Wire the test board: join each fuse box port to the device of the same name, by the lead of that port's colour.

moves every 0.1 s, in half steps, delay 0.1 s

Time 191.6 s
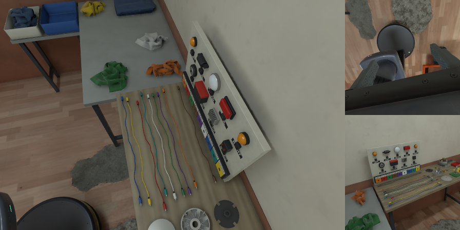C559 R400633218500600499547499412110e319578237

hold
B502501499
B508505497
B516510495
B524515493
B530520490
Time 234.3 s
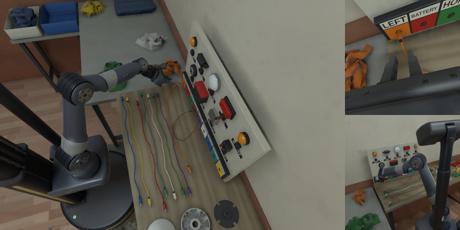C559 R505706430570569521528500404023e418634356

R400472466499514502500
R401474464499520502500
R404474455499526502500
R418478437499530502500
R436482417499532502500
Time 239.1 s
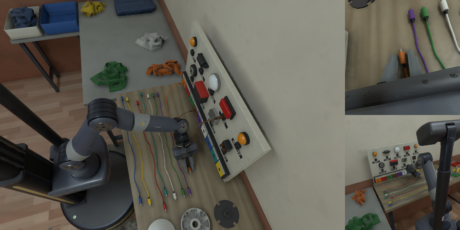C559 R531728311526571434407500463023e446641335

hold
R498502499500500500477
hold
hold
hold
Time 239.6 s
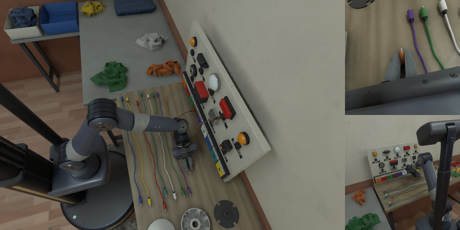C559 R530728311526570434407500463012e446641335

hold
hold
R508482502
R518460505
R536436513500490500500
R548424521500480500500
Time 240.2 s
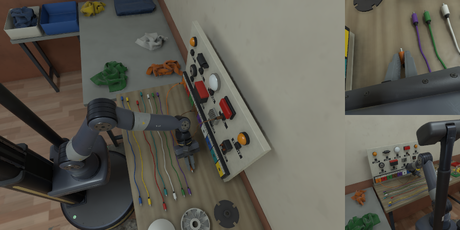C559 R533723311527571434407500462011e446641335

R516414520500476500500
R474408515501474498500
R442410514501474498500
R432418516500474500500
R429426525500474500500
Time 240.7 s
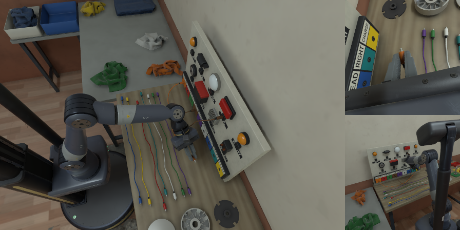C559 R530700317541571443419500442011e432633332

R430430537500476500500
R433436552500476500500
R437442566499476502500
R441448575499474502500
R446454582502474501500
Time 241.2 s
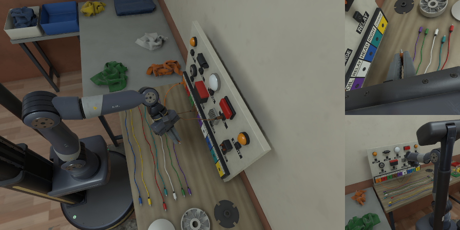C559 R512682330554570453435500424008e406625328

R448458588502474501500
R451460590500474500500
R451460590500474500500
R450460591502474501500
R450460591502474501500
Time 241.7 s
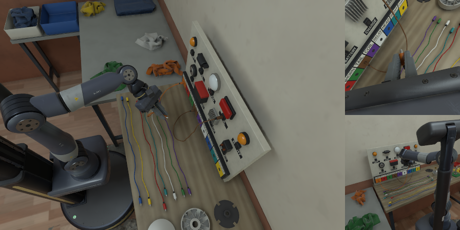C559 R498671354564570468455500411012e394624324

R451460590500474500500
R450460591500472500500
R450460591502472501500
R452458592502472501500
R452460592500474500500
